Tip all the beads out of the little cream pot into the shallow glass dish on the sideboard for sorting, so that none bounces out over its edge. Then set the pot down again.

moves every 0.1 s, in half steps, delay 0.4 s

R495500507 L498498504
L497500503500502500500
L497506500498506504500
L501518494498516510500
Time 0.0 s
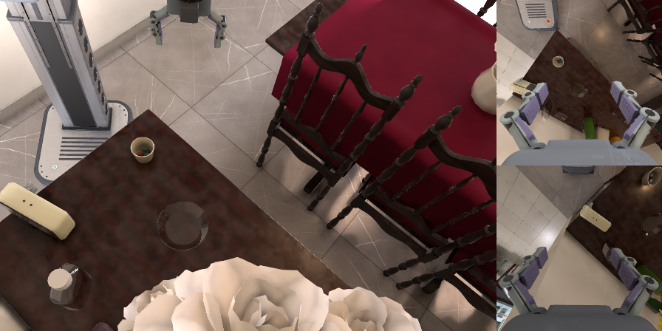C563 R378663332500600500600500506106e343633400 L488663397500600500600500506106e486628476

L506534488495528517500
L508552481492542522500
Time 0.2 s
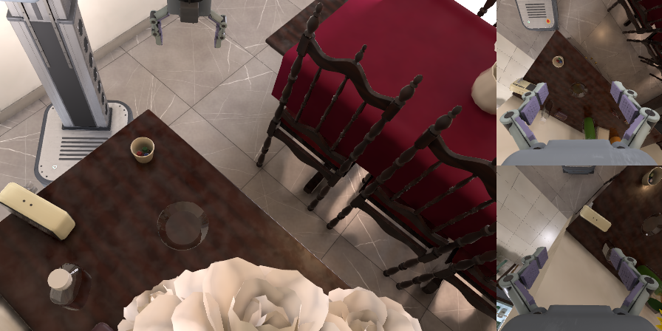C563 R378663332500600500600500506106e343633400 L488663397500600500600500506106e486628476

L507568474489554527500
L506586469485562533500
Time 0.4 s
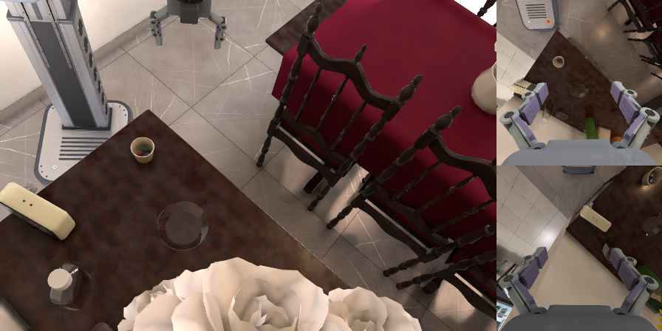C563 R378663332500600500600500506106e343633400 L488664396498600500600502503106e487630475

L502602468481568536500
L492618468473572540500
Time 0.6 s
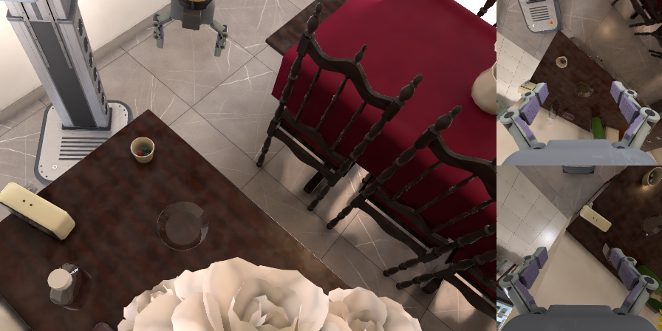C563 R378663332500600500600500506106e343633400 L489667395493600499600507495106e487632474

L483628470467574542500
L473638473463574543500
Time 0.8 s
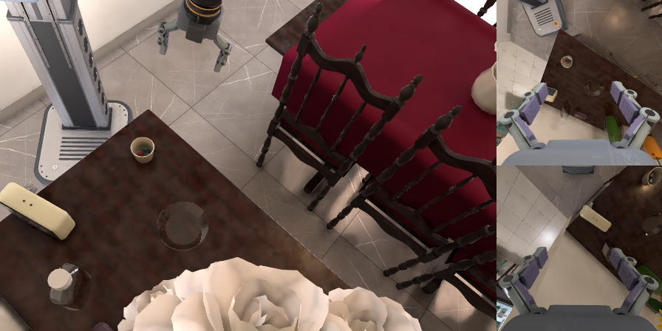C563 R379663332500600500600500506106e343633400 L490673392484599497596515477106e490639472

L462644479459570541500
L451644483455566539500
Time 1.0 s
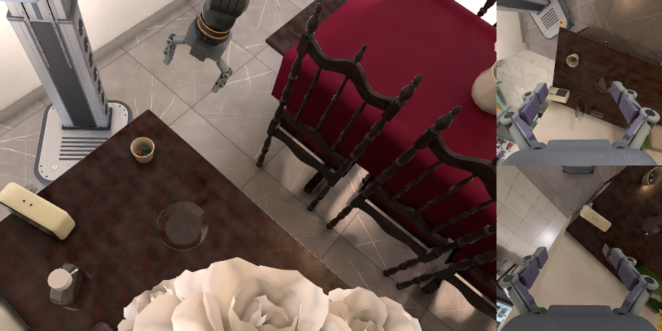C563 R379663332500600500600500506106e343633400 L490685388468595496583526452106e493653468

L442638488453558538500
L435626493454550535500
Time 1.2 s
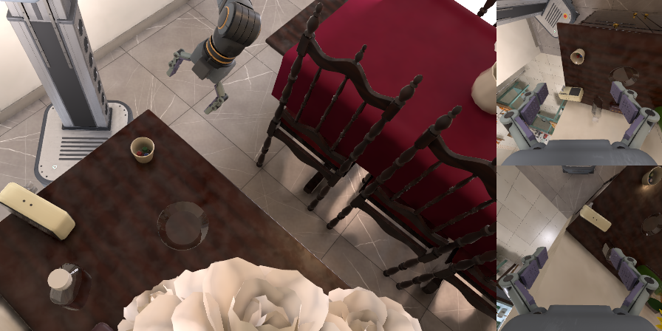C563 R379663332500600500600500506106e343633400 L489698385454589495566531431106e493664465

L432612496458542531500
L438594499462534526500
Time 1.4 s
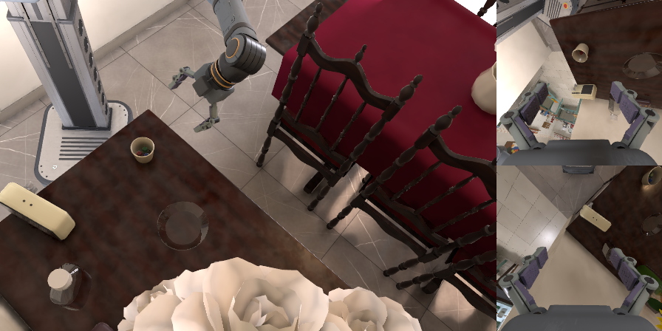C563 R379663331500600500600500506106e343633400 L485711383441581495546528416106e492675463

L444574501471526521500
L458552503479518515500
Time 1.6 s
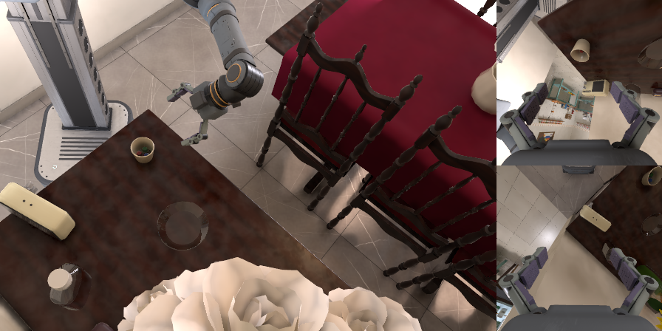C563 R379662331500600500600500506106e343633400 L480723382431572494528519406106e489685461

L473530504486510509500
hold
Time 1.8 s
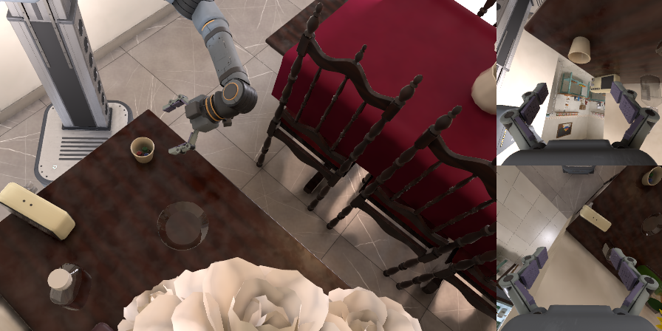C563 R379662332500600500600500506106e343633400 L474732381424565495515510402106e485693460

hold
hold
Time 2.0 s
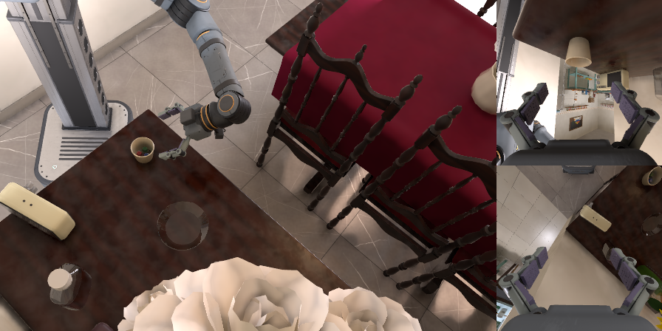C563 R378663331500600500600500506106e343633400 L471737381421561495510504401106e484696460

hold
hold
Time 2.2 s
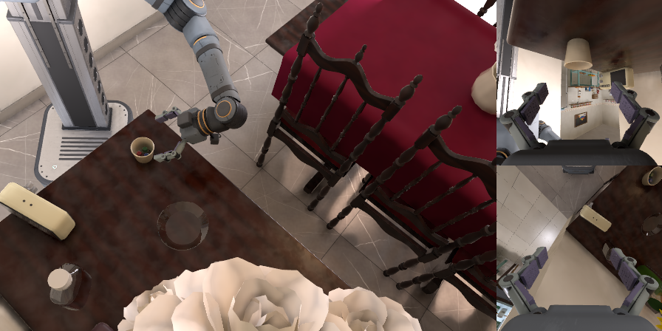C563 R379663331500600500600500506106e343633400 L469740381419558495507500400106e482699459

hold
L497496503
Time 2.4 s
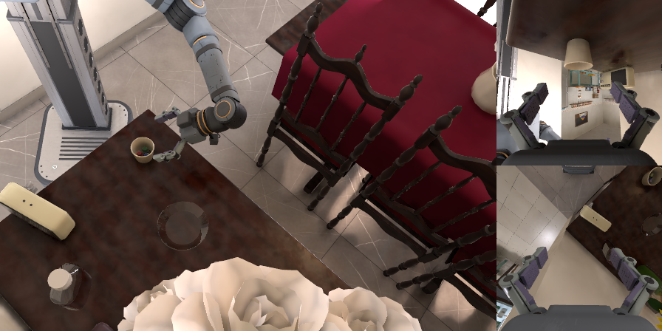C563 R379662332500600500600500506106e343633400 L468740382419558495507500400106e482699460

L495494504
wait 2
L497496505
hold
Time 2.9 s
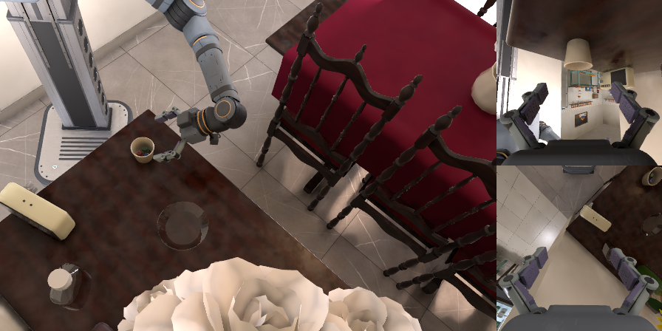C563 R379663332500600500600500506106e343633400 L469740381419559495507500400106e482699460

hold
L487514503500500500495
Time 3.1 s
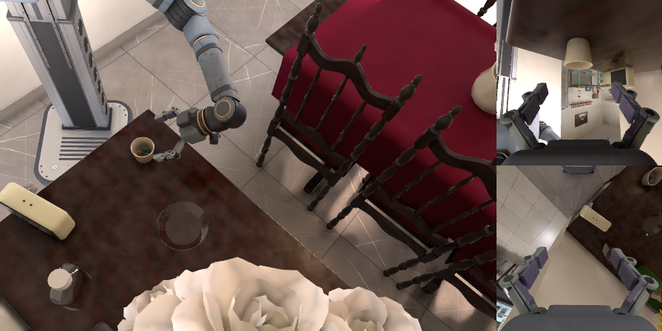C563 R379663332500600500600500506106e343633400 L468739382419559495507500400106e482699460

L474530503500500500490
L464550503
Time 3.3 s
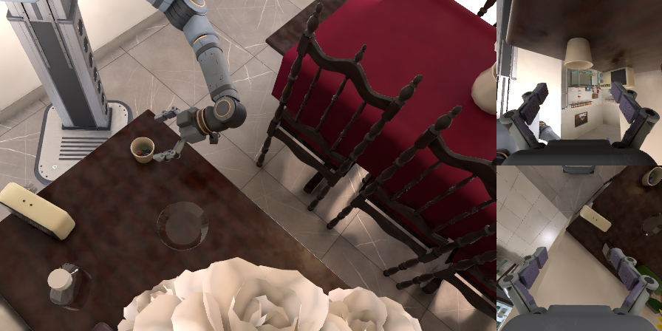C563 R379663332500600500600500506106e343633400 L468739382419559495507500400106e482699460

L461558503500502500485
L463556502
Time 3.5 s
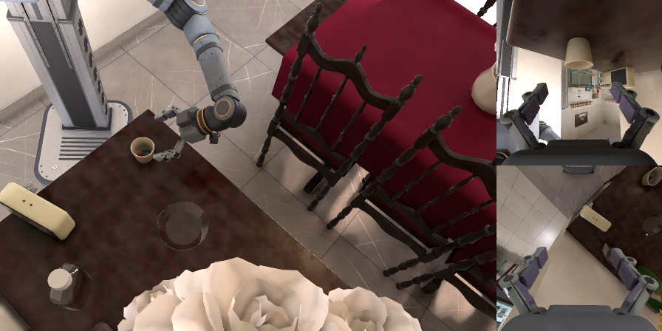C563 R379663332500600500600500506106e343633400 L468739382419559494507500400106e482699460

L467548501499500498495
L477534500
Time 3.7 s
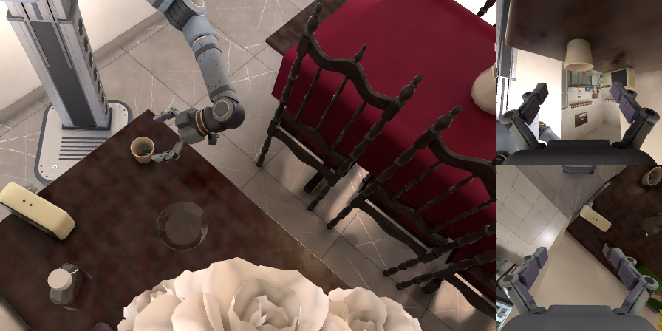C563 R379663332500600500600500506106e343633400 L466743382419559495507500400105e481702460

L484524503
L490512503
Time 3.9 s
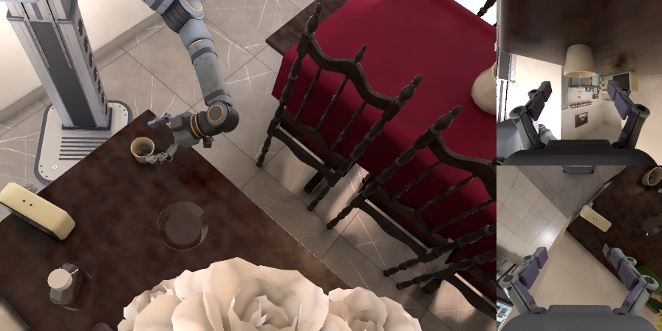C563 R378663332500600500600500506106e343633400 L464747382419558495507500400092e479703460

hold
L497500503
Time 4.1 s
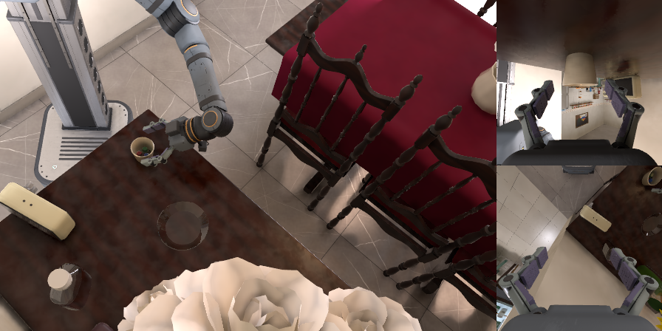C563 R378663332500600500600500506106e343633400 L461752382419558495506500400087e477706460

L497498503500500500467
hold
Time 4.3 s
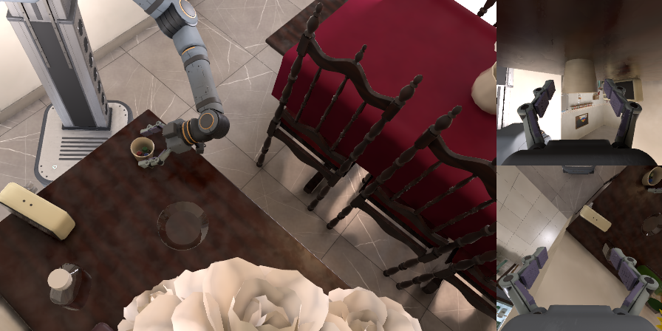C563 R378663332500600500600500506106e343633400 L459755381419559495506500400087e476708460

hold
hold
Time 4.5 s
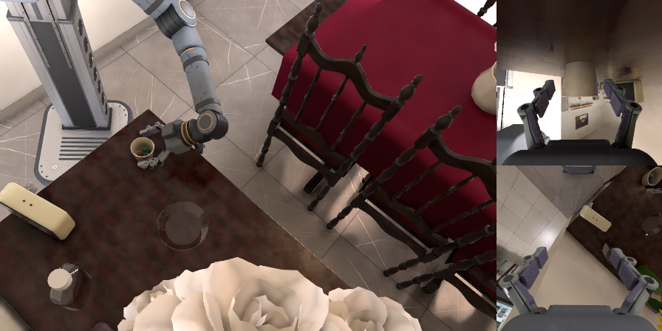C563 R379663332500600500600500506106e343633400 L459755382419559495506500400087e476708460

hold
hold
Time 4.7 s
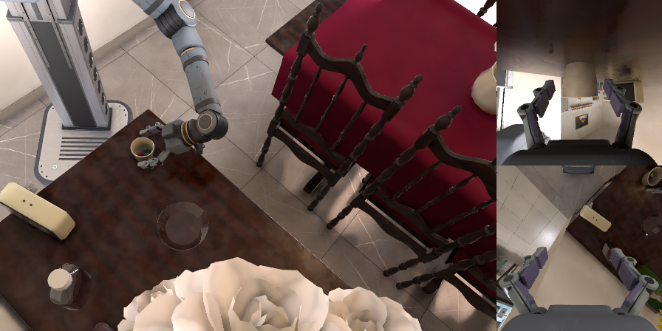C563 R379663332500600500600500506106e343633400 L459756382419559495506500400085e475708460

hold
hold
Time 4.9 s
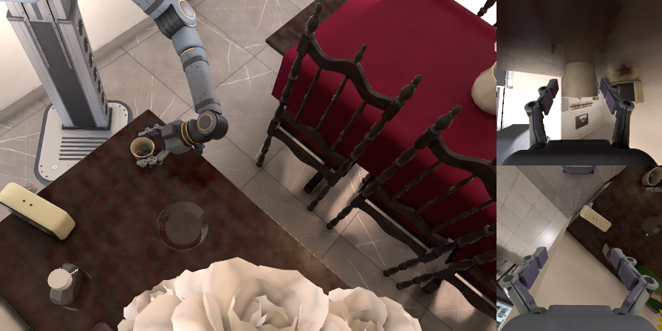C563 R379663332500600500600500506106e343633400 L459756382419559495506500400063e475708460

L500480503497498497490
L501462502497494493500
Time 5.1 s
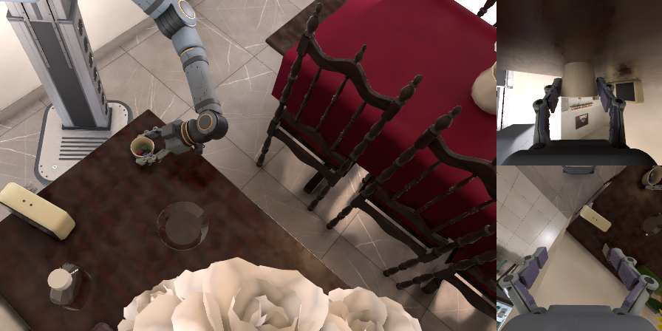C563 R379663332500600500600500506106e343633400 L459755382419559495506500400061e475708460

L506452501491488486500
L509454498488484482500
L520462484483480475500
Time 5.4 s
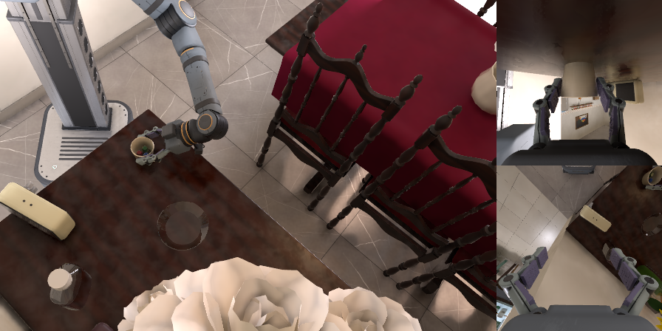C563 R379663332500600500600500506106e343633400 L459755382419559494507500400061e476708460

L534470462482478471500
L551478436482478468500
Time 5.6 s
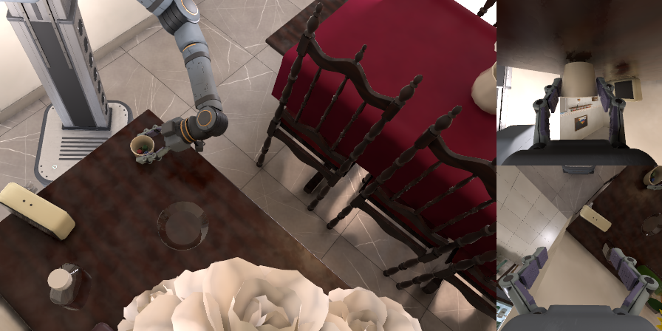C563 R379663331500600500600500506106e343633400 L459752381421561492508498400061e477706462

L563482416483478470500
L571484404485480469500
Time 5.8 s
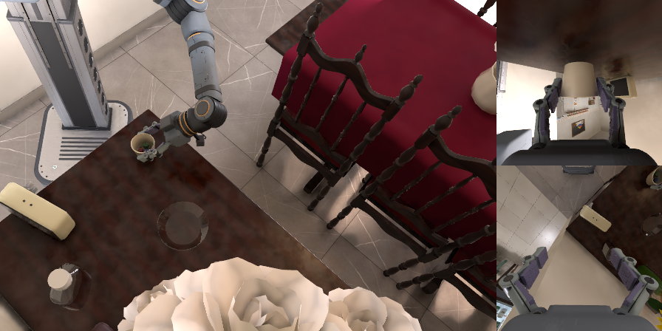C563 R379662332500600500600500506106e343633400 L461748380427567484515492401061e484696469

L572484401486482470500
L572482401489482470500
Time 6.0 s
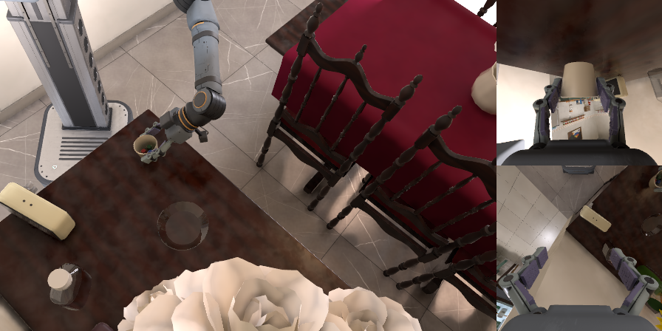C563 R378662332500600500600500506106e343633400 L465746376435572475520485403061e486692469

L570480402489482470500
L569482401489482470500
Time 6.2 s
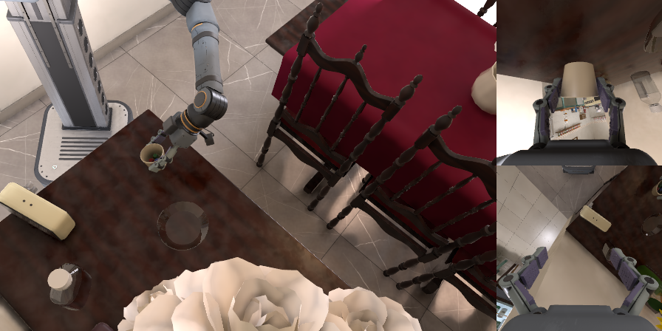C563 R378663332500600500600500506106e343633400 L471745367443576469524479405061e484696465

L569490401489484468500
L567502402491484466500
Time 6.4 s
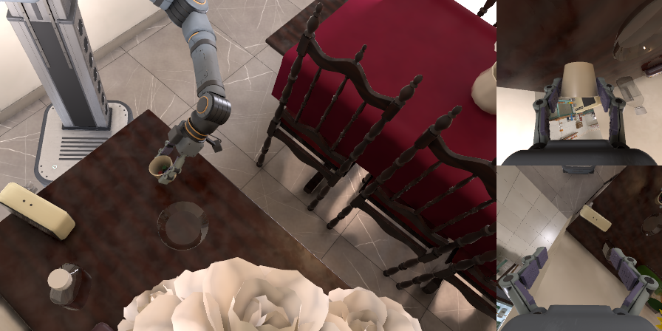C563 R379663331500600500600500506106e343633400 L476744360450579464526475407061e483698461

L563514406491484463500
L549516424491484463500
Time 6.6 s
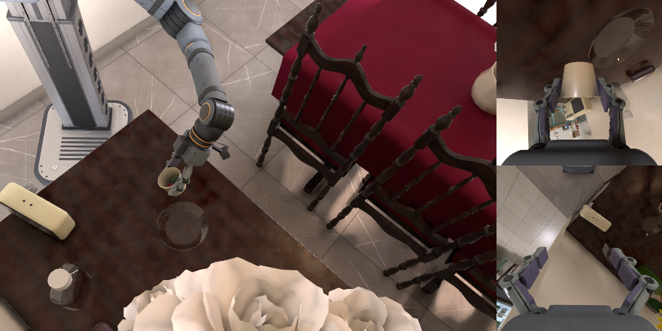C563 R379662331500600500600500507106e343633400 L484742349461582458529468410061e478702449

L534512447491486466500
L517504473493488472500
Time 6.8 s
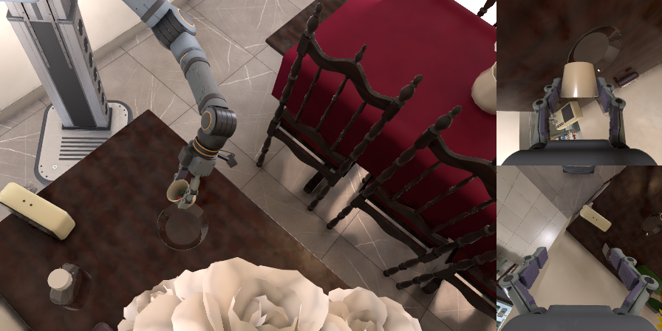C563 R379662331500600500600500507106e343633400 L491742340470584455530463412061e474703440

L507498489496492480500
L499496498498496488500
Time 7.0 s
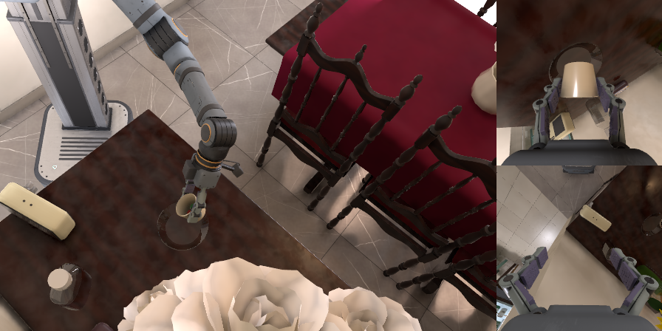C563 R379663331500600500600500506106e343633400 L496744332481585451530458414061e470702433

hold
hold
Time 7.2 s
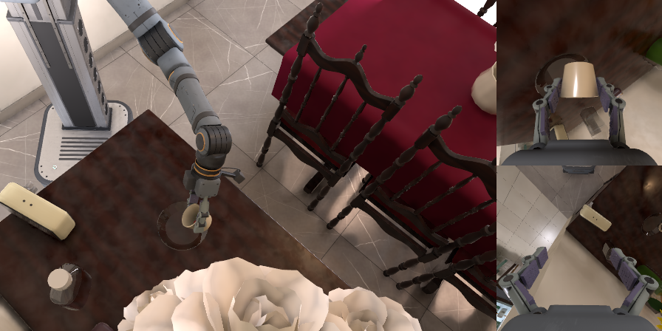C563 R379663331500600500600500506106e343633400 L498745329489585449529454416061e469703432

hold
hold
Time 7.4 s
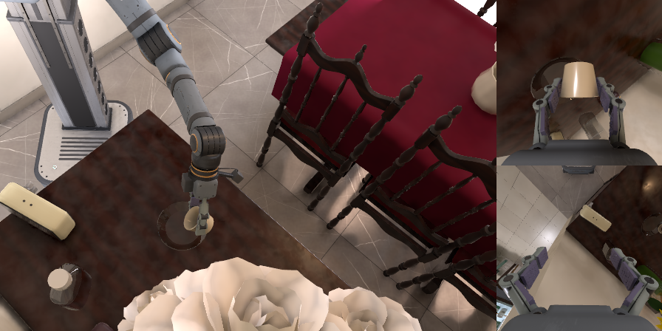C563 R379662331500600500600500506106e343633400 L499745328495585448528451417061e468704432

L495496504498498491500
L494496505496494480500
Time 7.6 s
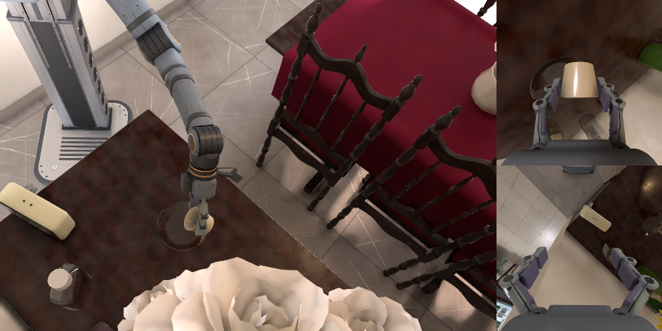C563 R379662332500600500600500506106e343633400 L499745328496585448528451417061e467704432

L492502506495492468500
L491508505494492461500
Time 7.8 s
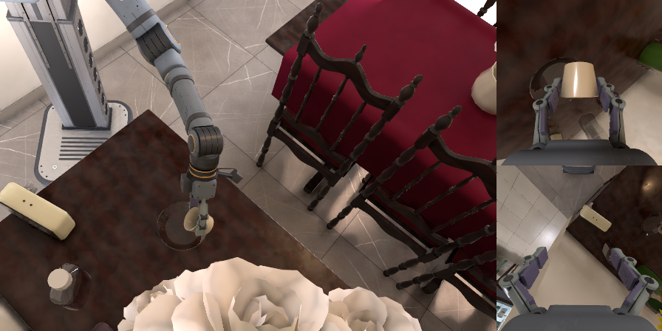C563 R379663331500600500600500506106e343633400 L499745328496585448528451417061e467704432

L490514503494494458500
L490514503495496455500
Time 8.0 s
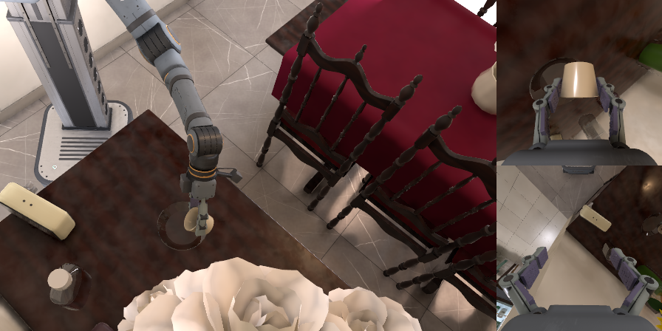C563 R379662331500600500600500506106e343633400 L499745328499585448527450418061e467704432

L487512503495498455500
L487510503495500455500
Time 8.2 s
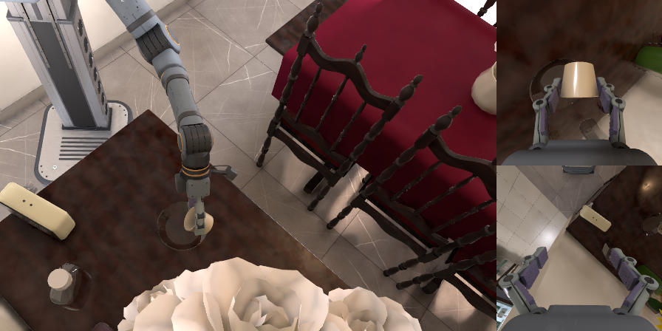C563 R379662332500600500600500506106e343633400 L498746328512584446523445420061e465709436

L485506504494500458500
L488502504496500460500
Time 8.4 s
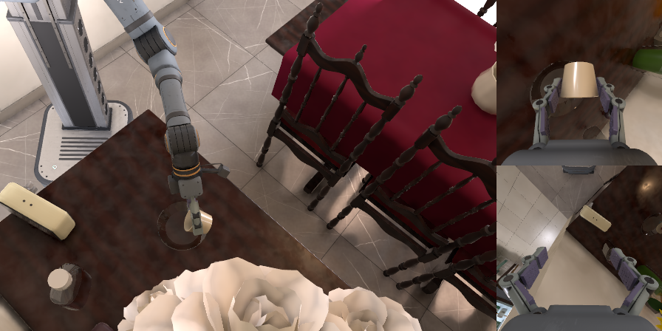C563 R379662332500600500600500506106e343633400 L497747328521581445518442421061e464711437

L487496506495500463500
L487492503495500463500
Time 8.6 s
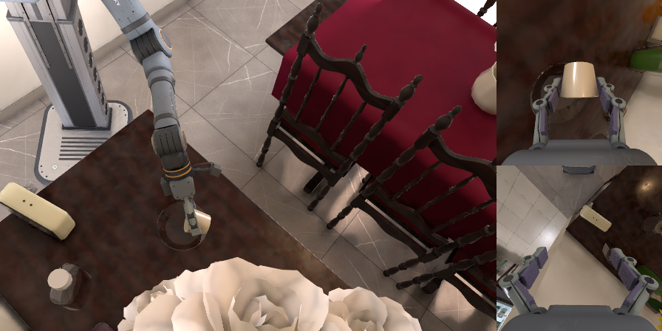C563 R379663331500600500600500506106e343634400 L496749329534576444509438422061e459716440

L487490503495500463500
L487490503495500463500
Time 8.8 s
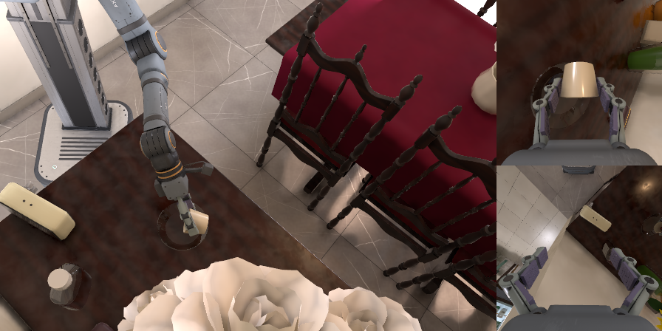C563 R379663332500600500600500506106e343634400 L495749329543570443501437423061e455719441

L487492503495500463500
L485496504495500463500
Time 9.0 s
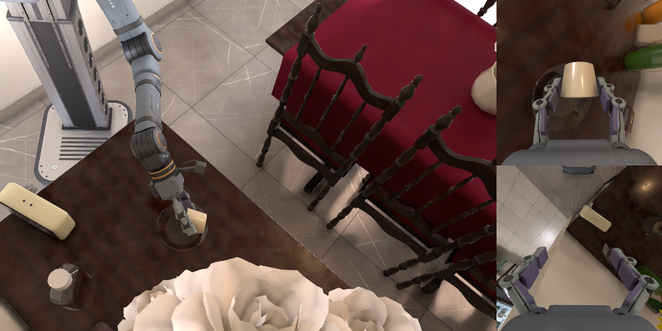C563 R379663332500600500600500506106e343634400 L494749329551564442493436424061e452722442

L485498504497500464500
L485500504497500464500
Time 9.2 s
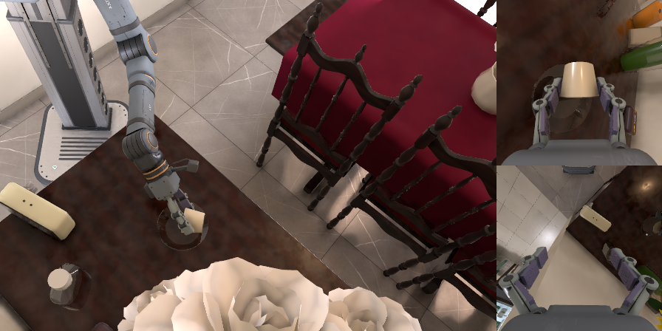C563 R379663332500600500600500507106e343634400 L494748329556559442488436424061e450723443

L487496503494500464500
L488498504494500464500
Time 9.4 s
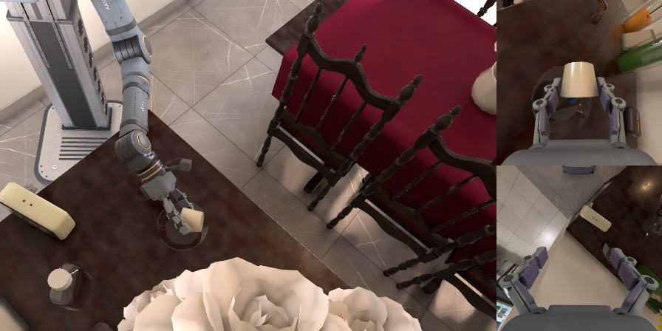C563 R379663332500600500600500506106e343634400 L492748329564549441479437425061e445726444

L488498504495500468500
L490498503497500474500
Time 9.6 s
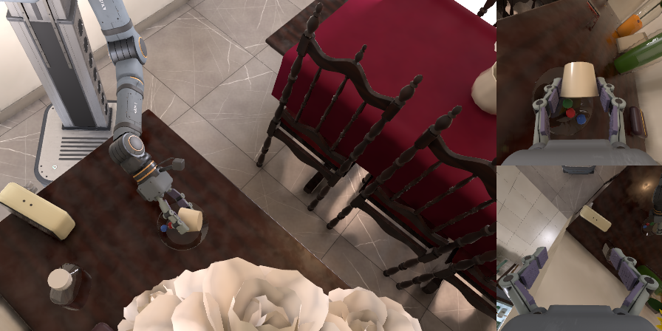C563 R379663332500600500600500506106e343634400 L491748329567543440474439426061e443727444

L493496503
L495496504499500493500
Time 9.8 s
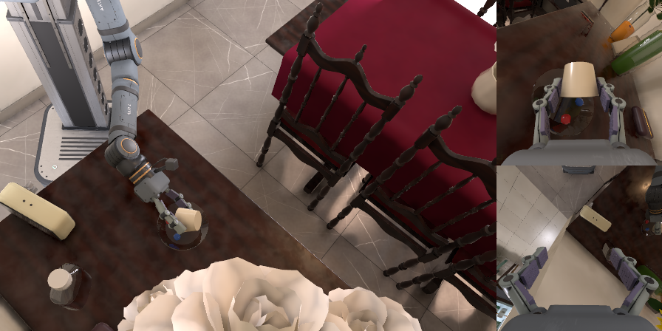C563 R379663332500600500600500506106e343634400 L491748329572535440467441427061e440728445

hold
hold
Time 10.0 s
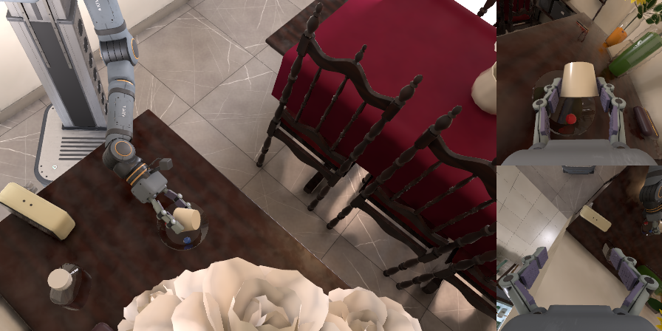C563 R379663332500600500600500506106e343634400 L490748329575527439461443427061e437729445

L498496501
hold
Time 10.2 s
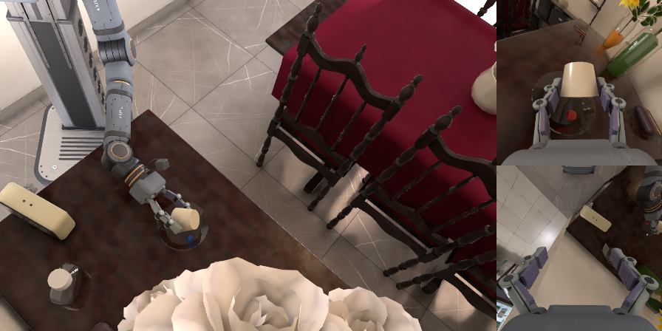C563 R379663332500600500600500506106e343634400 L489748329576523439459445428061e435729445

hold
hold
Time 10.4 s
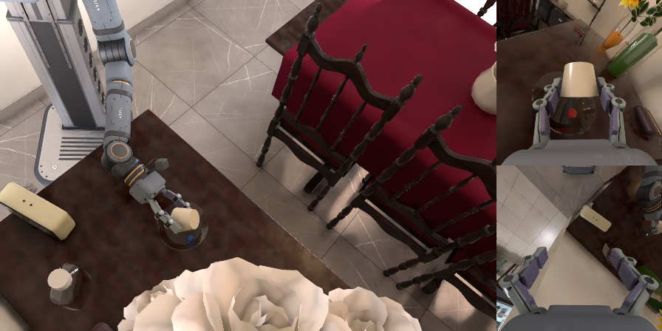C563 R379663332500600500600500506106e343634400 L489748329576523439459445428061e435730445

hold
hold
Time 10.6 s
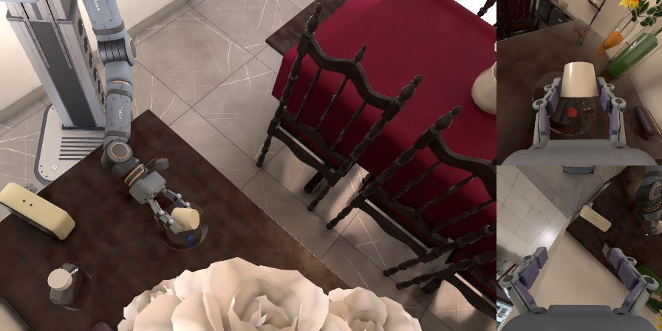C563 R379663332500600500600500507106e343634400 L489748329576523439459445428061e435730445

hold
hold
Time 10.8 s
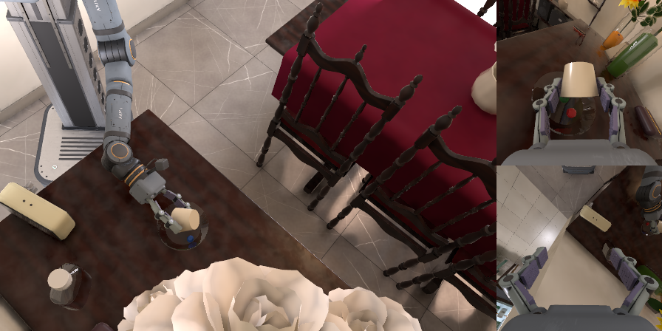C563 R379663332500600500600500507106e343634400 L489748329576523439459445428061e435729445

hold
hold
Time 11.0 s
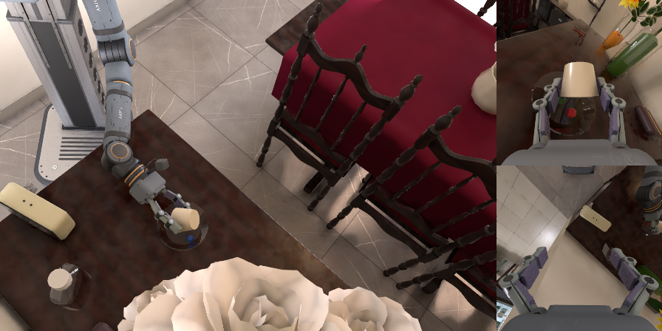C563 R379663332500600500600500507106e343634400 L489748329576523439459445428061e435729445

hold
hold
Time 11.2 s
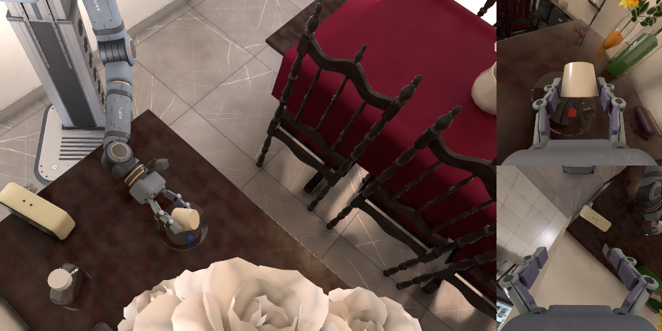C563 R379663332500600500600500506106e343634400 L489748329576523439459445428061e435729445

hold
hold
